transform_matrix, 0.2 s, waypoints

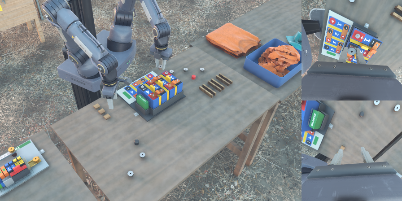R 371 -366 216, 1 0 -100, 34 -94 0, 57. L 428 -1 192, 0 0 -100, 100 -2 0, 26. Base. Camera 992 -1107 1213, -34 60 -72, 87 49 0
right matrix: 0.942 0.336 0.008 0.371 0.336 -0.942 0.003 -0.366 0.009 0.000 -1.000 0.216; gripper: 0.057
left matrix: 0.024 1.000 -0.003 0.428 1.000 -0.024 0.002 -0.001 0.002 -0.003 -1.000 0.192; gripper: 0.026
base: 0.000 0.000 0.000

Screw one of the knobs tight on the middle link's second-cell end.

right matrix: 0.942 0.336 0.008 0.371 0.336 -0.942 0.004 -0.366 0.009 -0.001 -1.000 0.216
left matrix: -0.019 1.000 0.000 0.429 1.000 0.019 -0.004 -0.019 -0.004 0.000 -1.000 0.181; gripper: 0.000
